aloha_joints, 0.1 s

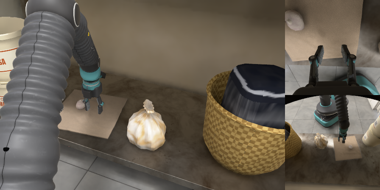R joints -66 50 88 1 39 17, 325 587 229, 2 6 -100, 75 -66 -2, 48. Torso joints 20. Camera 156 -227 870, 36 74 -57, 91 -41 5
[-1.144, 0.866, 1.537, 0.013, 0.681, 0.291, 0.50, 0.020]

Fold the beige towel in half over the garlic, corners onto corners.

[-1.082, 0.814, 1.666, 0.048, 0.639, 0.157, 0.41, 0.020]
